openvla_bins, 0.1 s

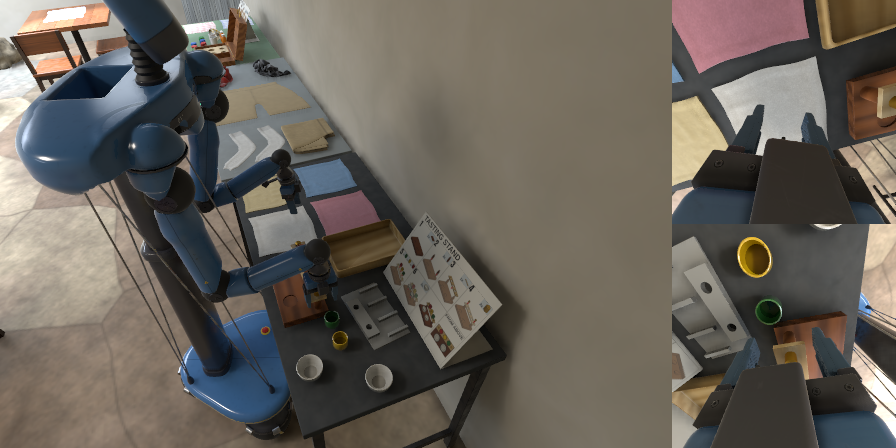R -47 242 1300, 3 73 68, -95 24 -22, 76. L -165 -73 1632, 17 75 64, -13 66 -74, 55. Base. Camera 2015, -3 -73 -68

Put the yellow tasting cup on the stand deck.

136 139 122 128 128 128 207 128 128 128 128 128 128 150 128 128 128
